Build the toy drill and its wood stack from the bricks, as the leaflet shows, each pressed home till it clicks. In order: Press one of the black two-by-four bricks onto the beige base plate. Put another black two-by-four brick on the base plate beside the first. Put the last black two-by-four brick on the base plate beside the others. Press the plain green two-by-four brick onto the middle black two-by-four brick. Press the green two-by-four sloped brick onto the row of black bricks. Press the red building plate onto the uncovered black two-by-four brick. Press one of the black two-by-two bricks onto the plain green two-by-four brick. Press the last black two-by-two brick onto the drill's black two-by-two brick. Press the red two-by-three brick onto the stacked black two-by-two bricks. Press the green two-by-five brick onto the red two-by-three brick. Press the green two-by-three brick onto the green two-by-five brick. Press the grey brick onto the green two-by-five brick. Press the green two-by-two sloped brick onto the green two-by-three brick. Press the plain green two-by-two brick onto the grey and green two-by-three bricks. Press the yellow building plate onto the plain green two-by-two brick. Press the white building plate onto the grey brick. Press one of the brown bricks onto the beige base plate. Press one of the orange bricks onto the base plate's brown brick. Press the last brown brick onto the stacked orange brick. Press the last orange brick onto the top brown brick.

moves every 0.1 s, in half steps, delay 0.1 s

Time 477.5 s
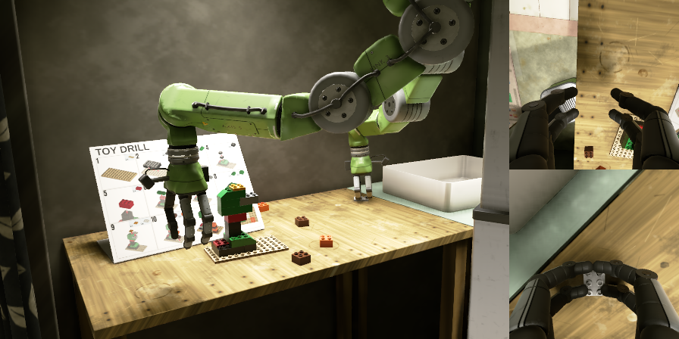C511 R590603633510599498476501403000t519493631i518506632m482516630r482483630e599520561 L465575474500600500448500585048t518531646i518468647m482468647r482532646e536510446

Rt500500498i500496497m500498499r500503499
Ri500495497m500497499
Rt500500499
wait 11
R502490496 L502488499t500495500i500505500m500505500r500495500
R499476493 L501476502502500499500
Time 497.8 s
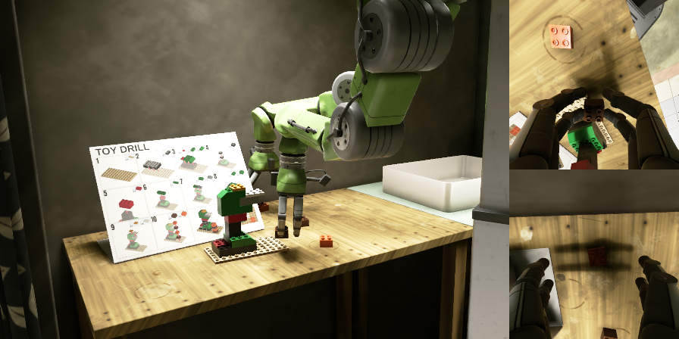C511 R503592610493599511589502546126t519426646i518574647m482574646r482426646e565509555 L517588521492600499499499400021t518519646i518481646m482478647r482522647e546522446

L485502530501452502500m500511496
L489512524501460502500r500488496
L493524516501472502500m500512496
L496530508502484499500r500487496
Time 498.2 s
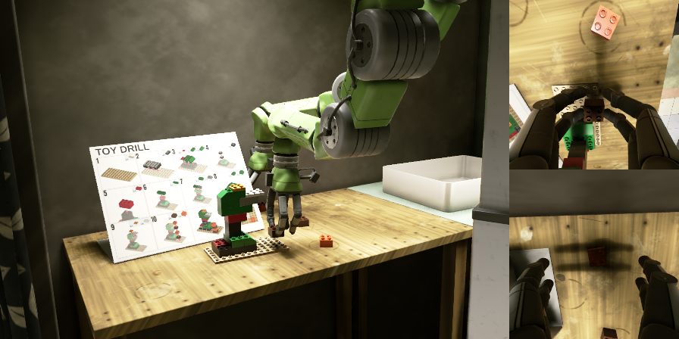C511 R503592610493599511589502546126t519426646i518574647m482574646r482426646e565509555 L514589526492600497530499405021t518519646i518481646m482479647r482522647e543522455

L498524501502492499500
L500514500m500513496r500487496
Lr500486496
L500502497r500486495
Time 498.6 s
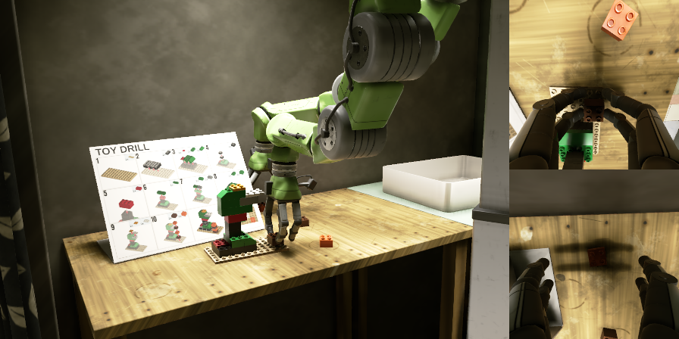C511 R504592610493599511589502546126t519426646i518574647m482574646r482426646e565509555 L513595528493600497538500407021t518519646i518481646m482479647r482521647e542523457

L500500497m500514495r500485495
hold
L502498499m500515495r500485495
Lr500484495
Lm500516495
Lr500483494
hold
Lm500517495
Lr500482494
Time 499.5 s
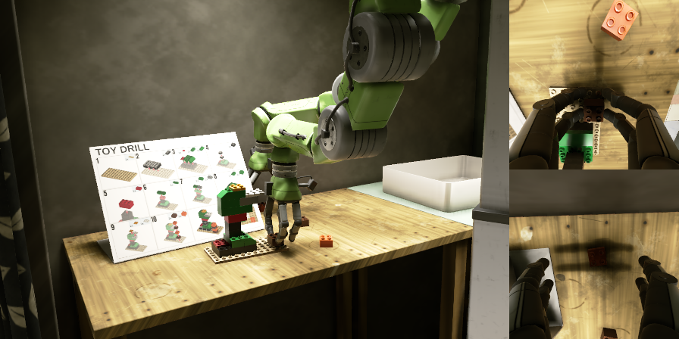C511 R504592610493599511589502546126t519426646i518574647m482574646r482426646e565509555 L513595528493600497538500407021t518519646i518481646m482479647r482521647e542524457

Lm500518494
hold
Rt500505500i500496500m500495500r500505500 Lr500481493
Rt500511500i500490500m500490500r500511500 L499500498m500519493
Rt500512500i500489500m500488500r500512500 L499502498
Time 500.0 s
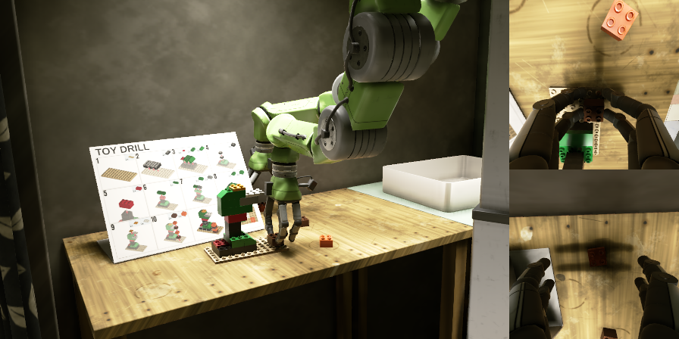C511 R504592610493599511589502546126t519427647i518573647m482573647r482427647e565509555 L513595528493600497538500407021t518519646i518481646m482479647r482521647e542524457

Rt500510500i500489500m500489500r500512500 L497504497m500520493r500480493
Rt500507500i500489500m500489500r500512500 L497504497499500498500
Rt500505500i500489500m500488500r500512500 L500502497
Rt500504500i500489500m500489500r500512500 L502502499m500521492
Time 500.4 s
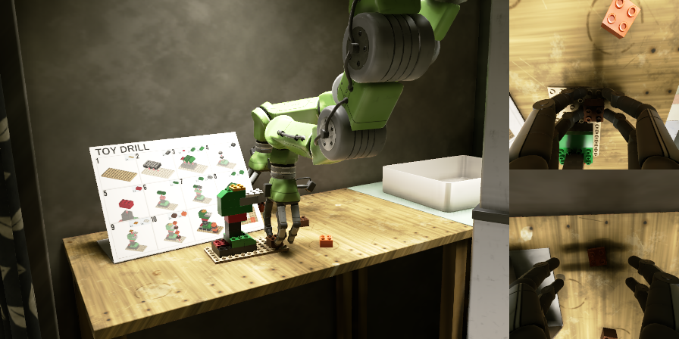C511 R504592610493599511589502546101t519442647i518558647m482558647r482443647e565509555 L513596528493600496538499407021t518519646i518481646m482479647r482521647e542524457

Rt500506500i500489500m500489500r500512500 L502502499r500479492
Rt500507500i500489500m500488500r500512500 L502502499
Rt500509500i500489500m500488500r500512500 L500504497r500478492
Rt500509500i500489500m500488500r500512500 L500504497m500522492
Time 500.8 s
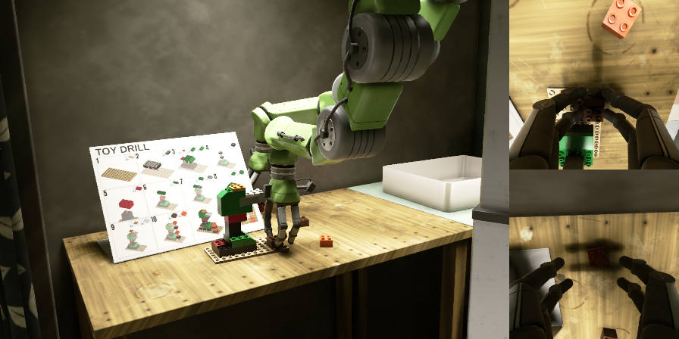C511 R504592610493599511589502546078t519450647i518543647m482542647r482459647e565509555 L513597528494600496538499407021t518519646i518481646m482479647r482521647e542524457

Rt500509500i500488500m500489500r500505500 L502504499
Rt500509500i500495500m500495500r500505500 L502506499
R502498499500498500500t500510500i500494500m500496500r500504500 L502512496m500523491r500477491
Rt500501499i500497499m500497499r500503499 L502518496
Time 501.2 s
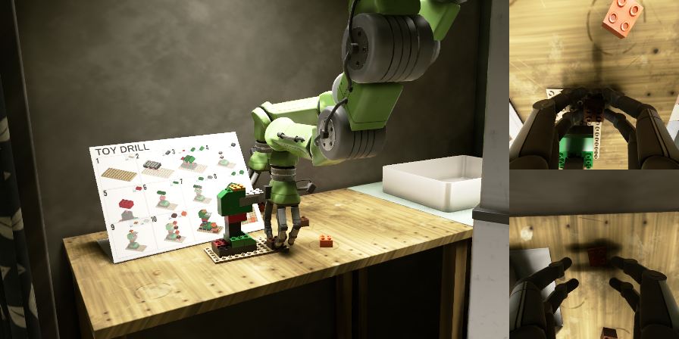C511 R504592609493599511589502546055t519461647i518533647m482532647r482468647e565509555 L513597528493600496538499407021t518519646i518481646m482479647r482521647e542524458

R503498500500498500500t500508499i500484497m500485497r500514497 L502522496r500476491
R503500500500498500500t500504500i500499500m500499500r500501500 L502522493
R503500500500496500500 L502520493
R503500500500496500500t500502500 L502522493500500497500m500522492r500475491
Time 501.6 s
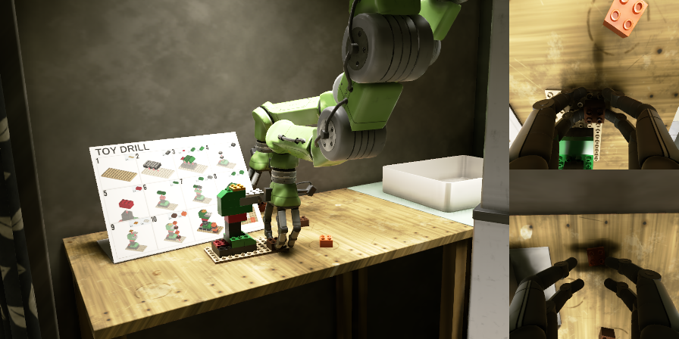C511 R504592610493599510588502548040t519469646i518525646m482525646r482475646e565509555 L513599528492600497538500407021t518519646i518481646m482480646r482522646e542524458

R500498500500496500500t500502500 Lr500474491
R500498500500496500500 L502516493m500522493
R501500502500496500500 L502504493r500473492
R503500500499496498500 L502498496
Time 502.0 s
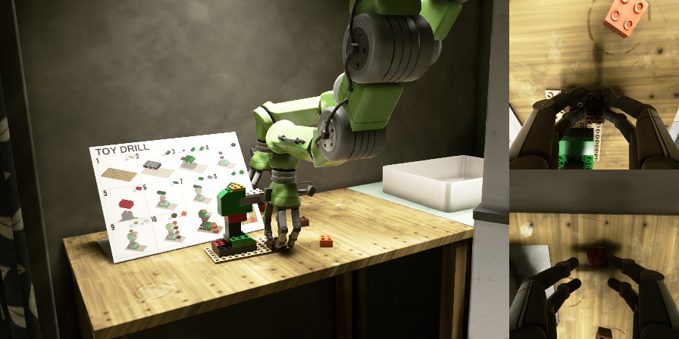C511 R504591610492599510586502550043t519470646i518529647m482529647r482471647e566509555 L513599528493600497538500407021t518519646i518481646m482480646r482522646e542524458

R503498500499496498500 L502500496m500523493r500473491
R503496500502496499500 Lr500472490
R504498499502496499500 L502502496m500524492
R503498497500496500500
